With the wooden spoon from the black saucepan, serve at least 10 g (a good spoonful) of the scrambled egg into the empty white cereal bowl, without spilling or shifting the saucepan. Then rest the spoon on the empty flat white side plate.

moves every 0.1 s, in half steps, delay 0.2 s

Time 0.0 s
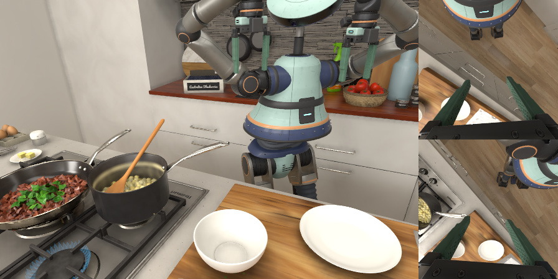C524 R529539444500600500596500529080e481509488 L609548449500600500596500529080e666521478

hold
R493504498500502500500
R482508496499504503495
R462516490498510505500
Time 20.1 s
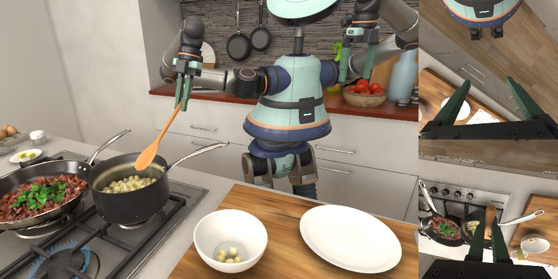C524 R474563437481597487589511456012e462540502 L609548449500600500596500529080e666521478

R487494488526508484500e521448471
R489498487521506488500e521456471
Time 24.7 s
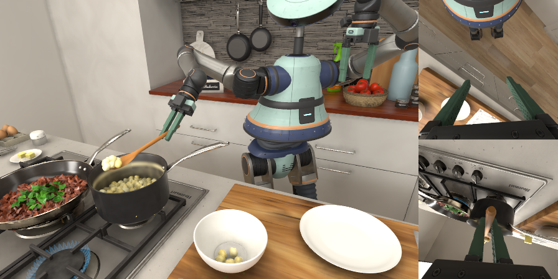C524 R460586435455565438588519457012e474537541 L609548449500600500596500529080e666521478

hold
hold
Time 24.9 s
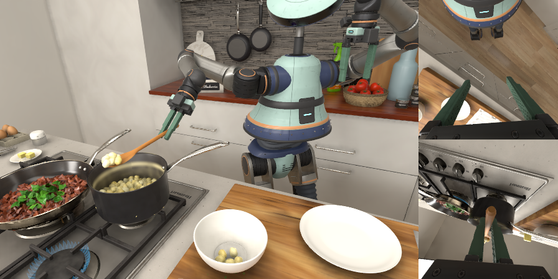C524 R460586435455564437588520457012e474541543 L609548449500600500596500529080e666521478

hold
hold
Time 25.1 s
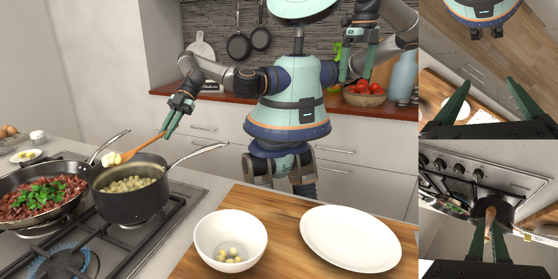C524 R460586435455564437588520457012e474541543 L609548449500600500596500529080e666521478

hold
R501498497499498503500e497508499
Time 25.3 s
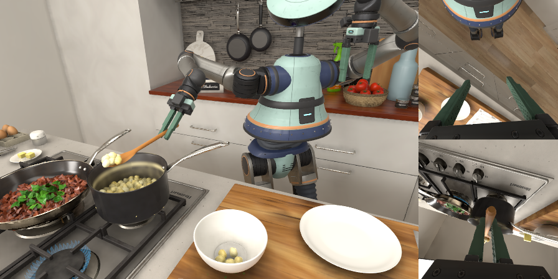C524 R460586435455564437588520457012e474541543 L609548449500600500596500529080e666521478

R503494497e495514498
R504488494499498504500e492516490
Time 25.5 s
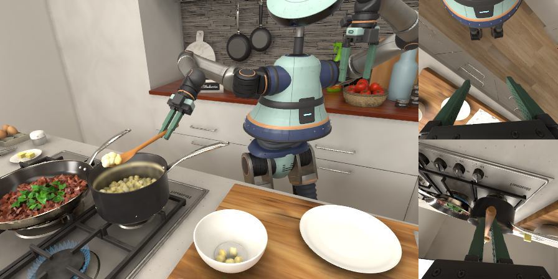C524 R460585435455563437588520458012e474542543 L609548449500600500596500529080e666521478

R507484491500498506500e489514487
R508478486501498508500e483520476
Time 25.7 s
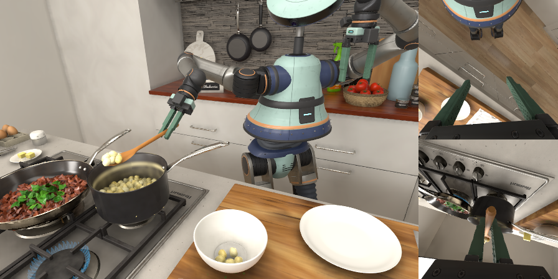C524 R460584434455563437588521458012e473543542 L609548449500600500596500529080e666521478

R509476484502498510500e478524474
R510476481502496510500e482510468
